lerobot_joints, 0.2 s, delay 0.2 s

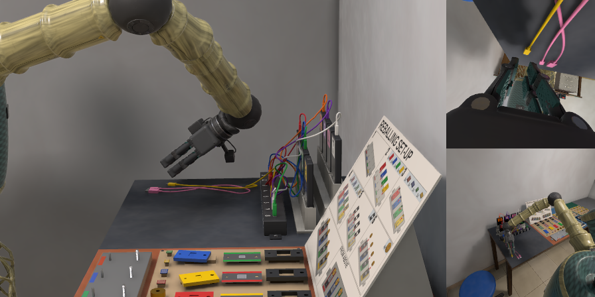R joints 115 36 41 102 -19 -73 58, 590 -123 56, -67 42 -61, -53 -85 0, 20. Torso joints 564. Base. Camera 284 -1889 521, 23 94 -23, 97 -24 -3
{"j1.pos": 114.9, "j2.pos": 36.4, "j3.pos": 41.0, "j4.pos": 102.4, "j5.pos": -18.9, "j6.pos": -73.3, "j7.pos": 57.7, "grip.pos": 18, "t1.pos": 563.5, "forward.pos": 0.0, "left.pos": 0.0, "turn_left.pos": 0.0}

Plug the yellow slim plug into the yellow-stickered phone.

{"j1.pos": 110.6, "j2.pos": 36.8, "j3.pos": 41.5, "j4.pos": 99.7, "j5.pos": -15.6, "j6.pos": -75.6, "j7.pos": 55.0, "grip.pos": 18, "t1.pos": 563.7, "forward.pos": 0.0, "left.pos": 0.0, "turn_left.pos": 0.0}
